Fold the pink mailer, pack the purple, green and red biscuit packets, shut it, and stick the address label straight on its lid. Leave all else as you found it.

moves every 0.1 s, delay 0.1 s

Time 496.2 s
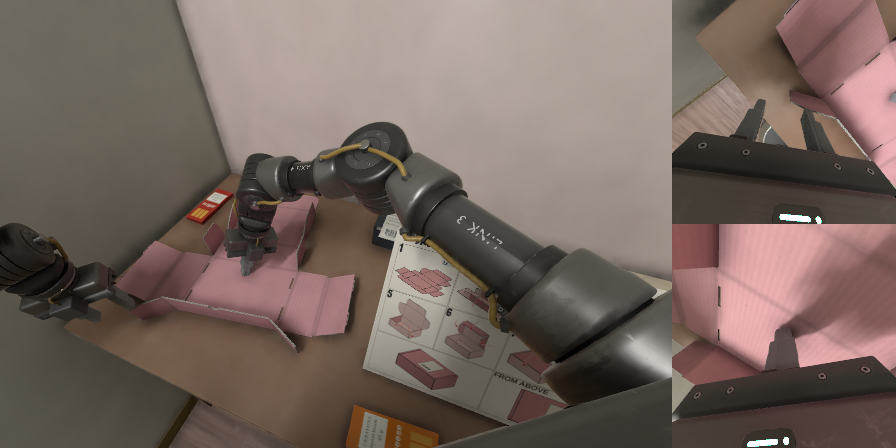C545 R444644352468593483583536542000e517554333 L390628317504599514591491541057e352537264

L505529527498469496510
L520527536496463495500
L534528536493461494500
L547527524489464494500e533510553
L553503515493469496497
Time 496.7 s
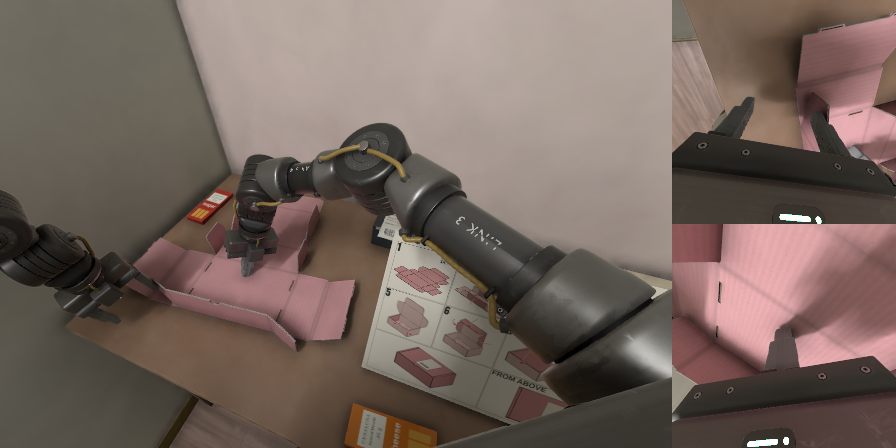C545 R444644351469593483584536542000e516554334 L395638328507599515556483581079e356545274

L553493501494478499500
R500512497 L546492492494486501477
R500512497 L534495490495493503500
L524501491495498503471
L515508495496500503500
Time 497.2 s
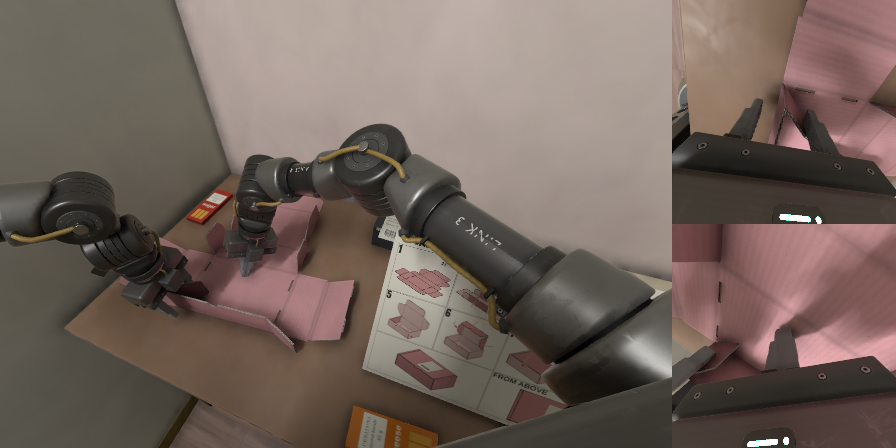C545 R443645352468593483583536542000e516555333 L418637329504600508524492597056e370545291

L509514498497500503488
R500512497 L505518501
L502520502
L500519502
L499518501
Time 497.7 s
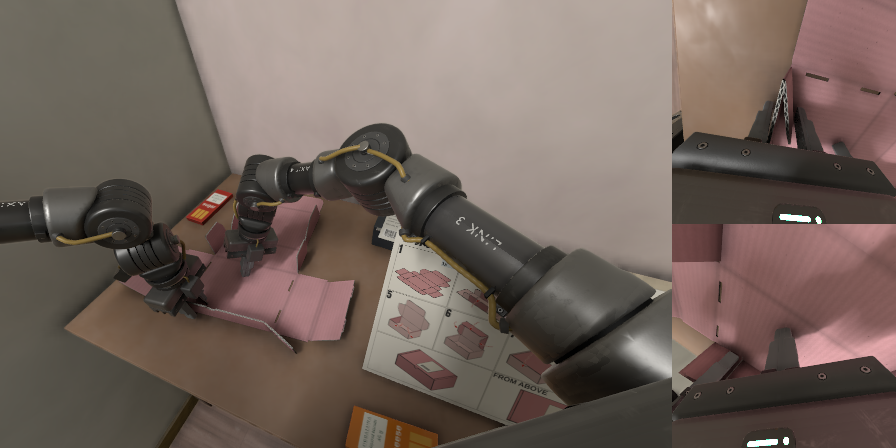C545 R443645352468593483583536542000e516555333 L423643327500600504523496597031e376549296

L499511501
hold
L499509501
hold
hold
R509487492498503498500 L499511501
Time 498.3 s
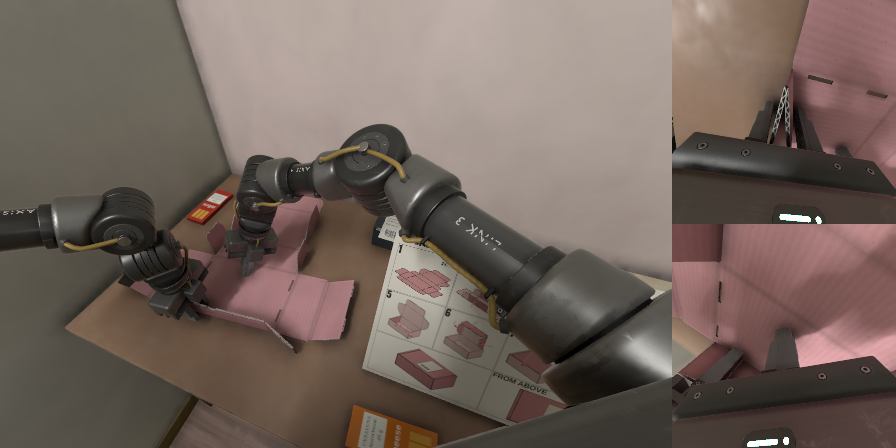C545 R443645352468593483583536542000e516555334 L423646328500600505523495597030e376551297

R518464486499507497540 L499512501
R526452477500517495540 L498513500
R532454468501528493540e541461514
R534461459502536491540e530464507 Le504504503
R533467454502538490530e514468500
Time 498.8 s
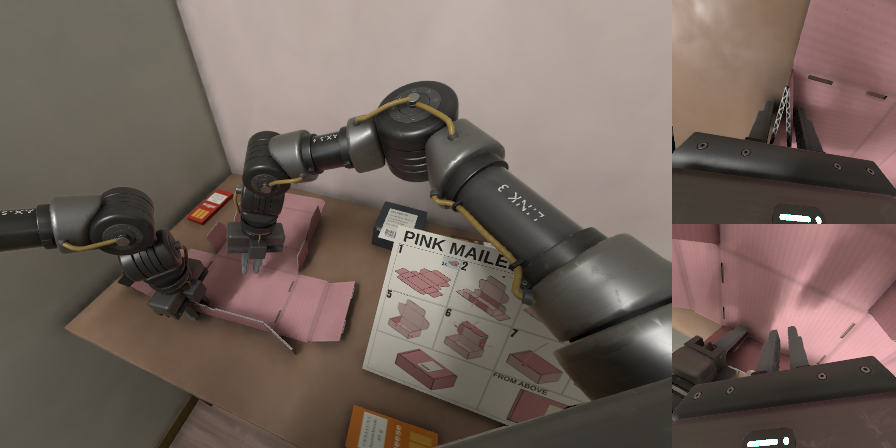C545 R453629342471595490593531522020e530541340 L423645328501600506524494597030e375551296

R529478447502539490500e495476494
R526491443502539489500e476483488
R525500439502540489500e460480479
R527506440502540490500e453477472
R533516444502538490500e453481469
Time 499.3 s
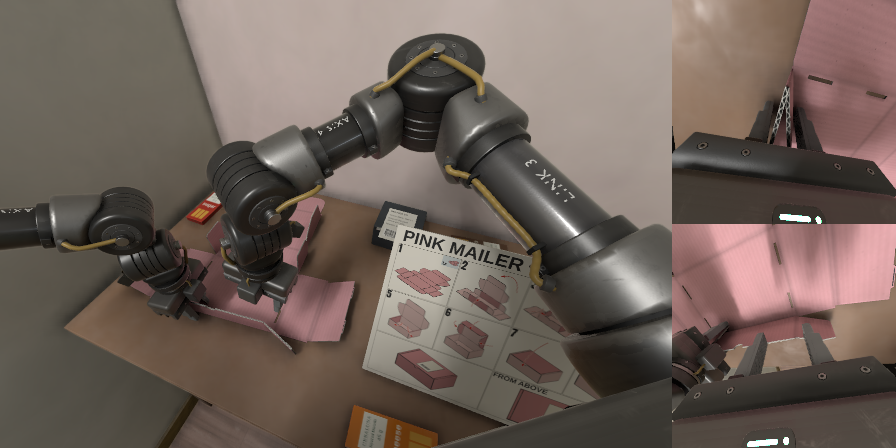C545 R467619315486599509590516460050e526529336 L423645328501600505524494597030e376550297

R537526452502534491510e458497474
R530538471501528494500
R519545491500523499525
R511536513500525502500
R509526528499531503514
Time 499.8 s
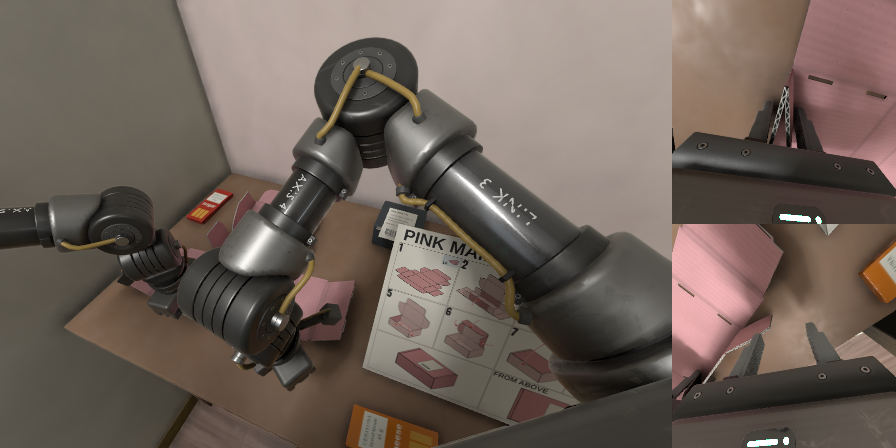C545 R482632296501599516555512417072e510532328 L423645329501600506523494597031e376550297

R500526542497537504500
R499502504499497499500 L499504506499500500500
R497502502498498499500
hold
L499504501
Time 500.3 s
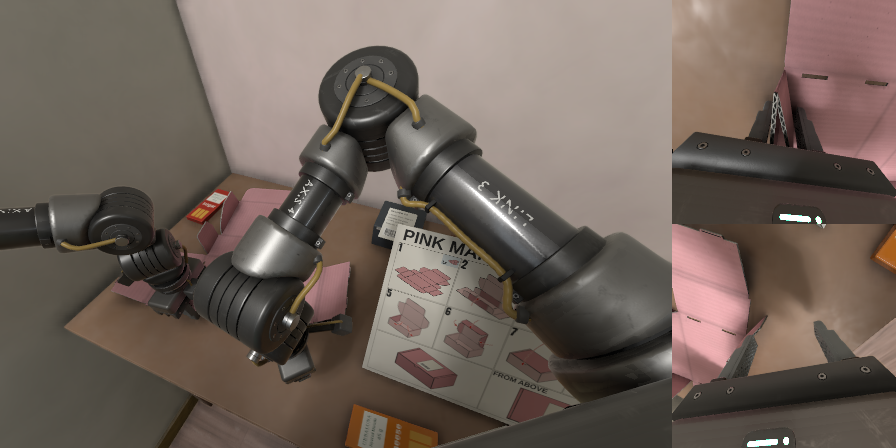C545 R483632300500598522539520410079e510531328 L423645329501600507523493597030e376550297

hold
R499503498495497498490
R500504493491485495500 L499507500
R500507488488475493484 L499510500
R501517489489477494500 L500513500
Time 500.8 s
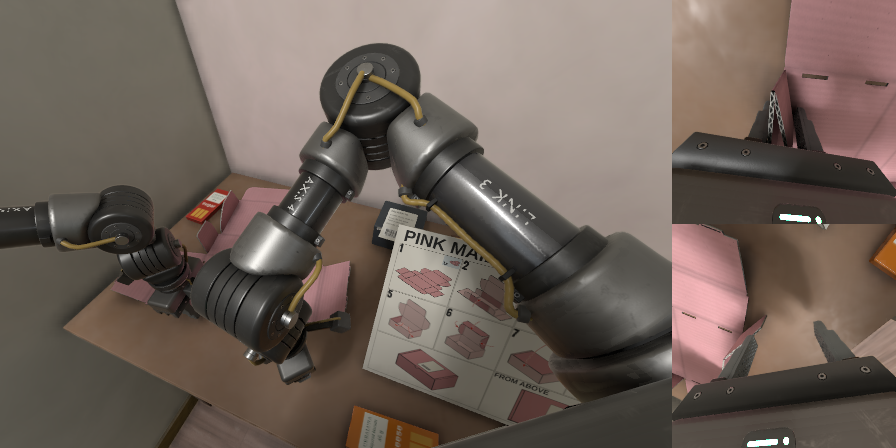C545 R482631299501598518546516412074e512531328 L423645329501600507523493597032e376549296

R503520500494488497500 L499515500
R508515514499498499500 L499516499
R511508526501505500506
R510504530501509501500
R507502530500512502511
